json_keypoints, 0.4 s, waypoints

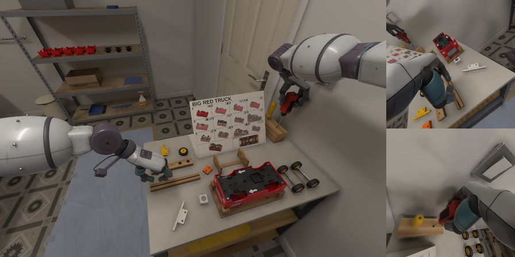R 895 -477 242, -1 -1 -100, -13 -99 1, 38, tips 21 26 153, 34 81 155, 9 89 155. L 517 151 116, 0 -1 -100, -12 99 -1, 4, tips 24 -41 134, 27 -76 136, 9 -54 93. Base. Camera 194 2 664, 75 2 -66, 2 -100 0
{"right": {"points": [895.7, -475.4, 361.8, 898.6, -448.0, 241.5, 891.0, -505.7, 242.2], "thumb": [20.8, 26.3, 152.8], "index": [33.9, 81.0, 154.8], "middle": [8.6, 88.8, 154.6]}, "left": {"points": [516.5, 151.8, 235.7, 515.4, 162.7, 115.6, 518.3, 139.3, 115.8], "thumb": [24.1, -41.1, 133.8], "index": [26.5, -75.9, 135.7], "middle": [8.9, -54.3, 93.1]}, "base": [0.0, 0.0, 0.000]}

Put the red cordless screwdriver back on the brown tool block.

{"right": {"points": [895.4, -475.1, 351.9, 897.4, -455.1, 231.6, 891.9, -497.9, 232.1], "thumb": [24.3, 60.3, 142.8], "index": [30.5, 63.6, 149.4], "middle": [8.5, 72.8, 149.1]}, "left": {"points": [516.2, 151.7, 235.9, 515.1, 162.6, 115.9, 518.0, 139.2, 116.0], "thumb": [24.1, -41.0, 133.8], "index": [26.6, -75.4, 135.7], "middle": [8.9, -54.3, 92.7]}, "base": [0.1, -0.1, 0.000]}
